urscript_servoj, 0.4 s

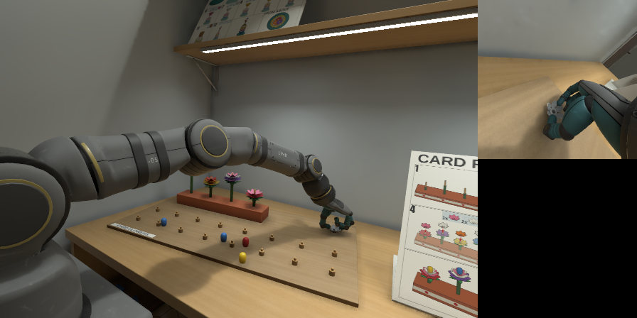R joints 7 74 -24 36 -1 39 59, 699 -216 15, 18 10 -98, 46 -89 0, 13, tips 14 21 91, 14 56 92, 6 36 58. Torso joints 497. Base. Camera -11 -340 314, 83 54 -16, 55 -83 5
servoj([0.1264, 1.2922, -0.4145, 0.6344, -0.0107, 0.6891, 1.0311])
rq_move(214)
set_thumb([0.014, 0.021, 0.091])
set_index([0.014, 0.056, 0.092])
set_middle([0.006, 0.036, 0.058])
set_torso([0.497])
set_base([0.000, 0.000, 0.0000])

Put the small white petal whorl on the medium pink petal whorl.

servoj([0.0925, 1.2006, -0.4164, 0.7255, -0.0155, 0.6918, 1.0186])
rq_move(222)
set_thumb([0.014, 0.022, 0.090])
set_index([0.015, 0.054, 0.091])
set_middle([0.005, 0.036, 0.059])
set_base([0.000, 0.000, -0.0003])
